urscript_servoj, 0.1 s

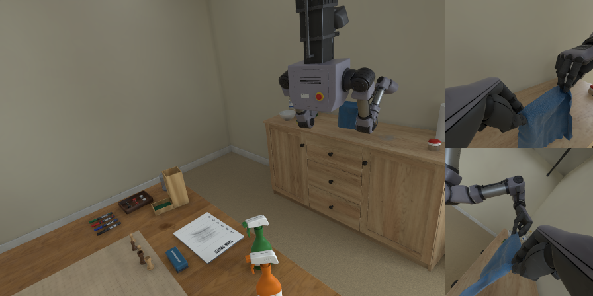R joints 22 -5 116 59 -105 -44, 482 -49 1104, 7 43 -90, 15 89 44, 0, tips 14 40 125, 21 51 126, 5 47 124, -12 43 56, -28 40 51. L joints 16 -5 125 32 -101 10, 490 110 1103, -7 -52 -85, -95 29 -10, 0, tips 15 -40 125, 21 -52 126, 5 -47 125, -12 -43 56, -28 -40 51. Torso joints 552. Base. Camera -1480 -811 1737, 60 70 -39, 71 -69 -16
servoj([0.3778, -0.0928, 2.0174, 1.0385, -1.8408, -0.7766]) # right
rq_move(255) # right
set_thumb([0.014, 0.040, 0.125]) # right
set_index([0.021, 0.051, 0.126]) # right
set_middle([0.005, 0.047, 0.124]) # right
set_ring([-0.012, 0.043, 0.056]) # right
set_little([-0.028, 0.040, 0.051]) # right
servoj([0.2877, -0.0957, 2.1809, 0.5595, -1.7671, 0.1776]) # left
rq_move(255) # left
set_thumb([0.015, -0.040, 0.125]) # left
set_index([0.021, -0.052, 0.126]) # left
set_middle([0.005, -0.047, 0.125]) # left
set_ring([-0.012, -0.043, 0.056]) # left
set_little([-0.028, -0.040, 0.051]) # left
set_torso([0.552])
set_base([0.000, 0.000, 0.0000])

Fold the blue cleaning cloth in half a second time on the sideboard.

servoj([0.3793, -0.0899, 2.0177, 1.0355, -1.8411, -0.7737]) # right
set_thumb([0.019, 0.074, 0.108]) # right
set_index([0.019, 0.031, 0.117]) # right
set_middle([0.005, 0.033, 0.116]) # right
set_little([-0.027, 0.040, 0.051]) # right
servoj([0.2893, -0.0881, 2.1790, 0.5672, -1.7631, 0.1812]) # left
set_thumb([0.020, -0.075, 0.107]) # left
set_index([0.019, -0.033, 0.117]) # left
set_middle([0.005, -0.031, 0.115]) # left
set_little([-0.027, -0.039, 0.051]) # left
set_base([0.000, 0.000, 0.0001])
